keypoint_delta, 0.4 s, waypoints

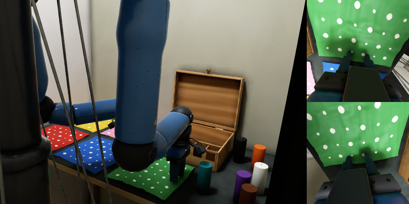R 107 503 824, 0 100 0, 51 0 86, 41. L -65 503 929, 0 100 0, -50 0 -86, 41. Base. Camera 527, 1 27 96, 100 -4 0

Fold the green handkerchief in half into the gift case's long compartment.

R501508500498500499498501499 L500509500501499499501499499 B500500500
